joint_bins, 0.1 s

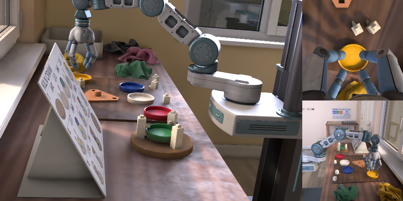R joints 28 -7 47 54 0 79 12, 677 -259 86, 0 0 -100, 83 -55 0, 51, tips 0 -35 157, 35 0 158, 0 35 158, -35 0 157. Torso joints 465. Camera 650 1476 509, -15 -94 -31, -99 13 9

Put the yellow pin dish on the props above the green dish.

128 129 130 127 128 127 127 82 128 128 128 128 128 128 128 128 128 128 128 128 128
